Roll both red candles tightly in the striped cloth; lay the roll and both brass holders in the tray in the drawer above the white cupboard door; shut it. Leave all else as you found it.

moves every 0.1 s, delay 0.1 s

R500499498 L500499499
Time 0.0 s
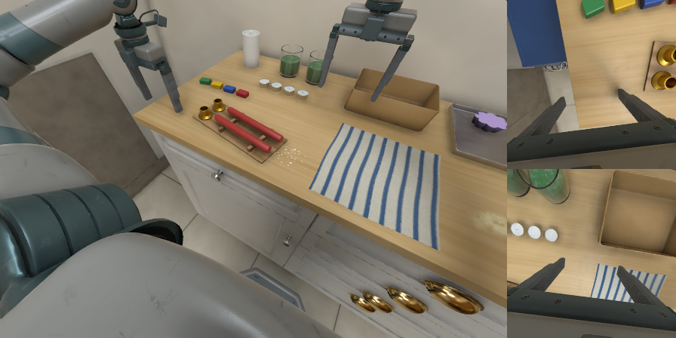C553 R564565368500600500587500450128e601509292 L426585384500600500587500450128e366539329 E530552

E490499
E465497
E432493
R501499499 E403491
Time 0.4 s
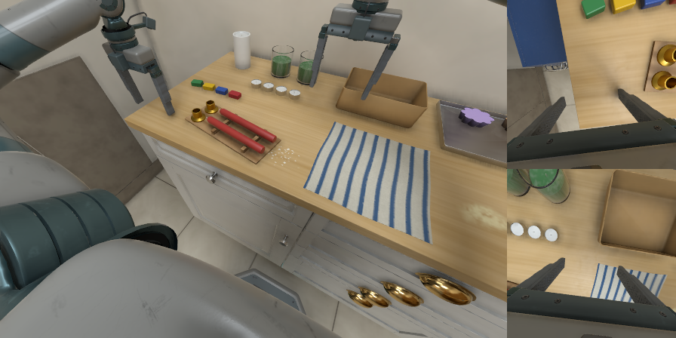C552 R548565374500600500592500460128e594509303 L410585375500600500592500460128e355539313 E524552

E389489
E394490
E419492
hold
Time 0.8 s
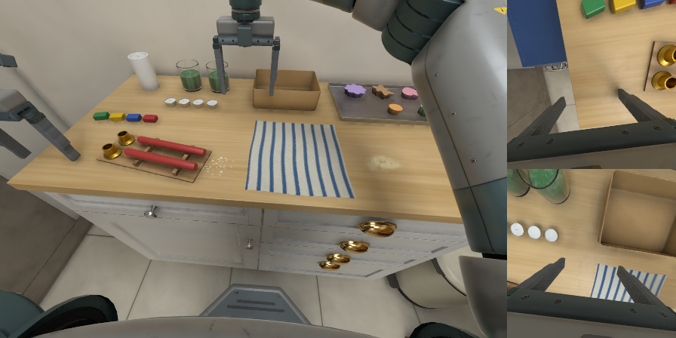C550 R482566380500600500600500502128e554510335 L357586322500600500600500502128e334540243 E499549

hold
hold
hold
hold
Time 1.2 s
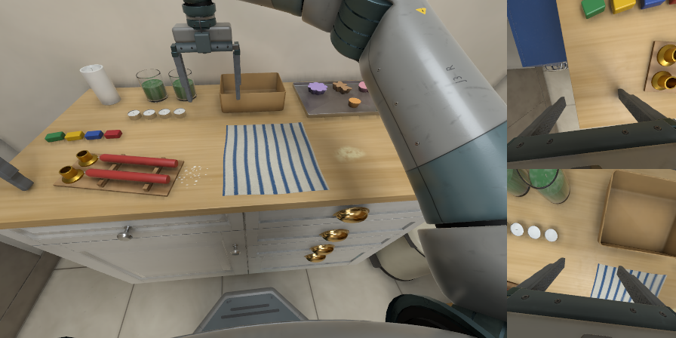C549 R471566378500600500600500510128e546510339 L350586311500600500600500510128e334540231 E494549

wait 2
R501497499 L502497499
R501492499e497495500 L502492499e500492501
R501484499e497487500 L501484499e500484501
R501476498e497479500 L501475499e500476502
R502469498e497474499 L501468499e500472502
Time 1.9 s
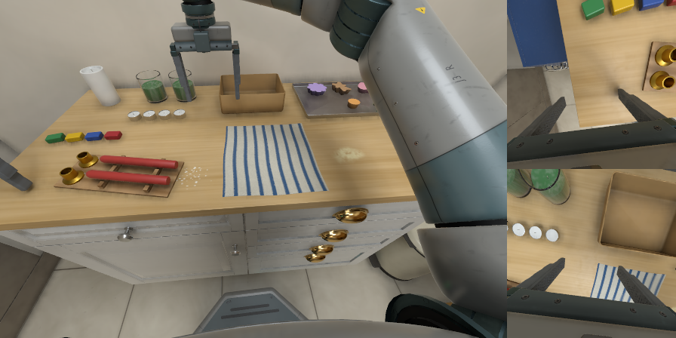C549 R471566378500600500600500510128e546509339 L351586311500600500600500510128e334539230 E494549

R502468499e496473499 L501467499e500472503
R501471499e496474500 L501470499e500472502
R501472499e496475500 L501471499e500472502
R501473499e497476500 L501473499e500472501
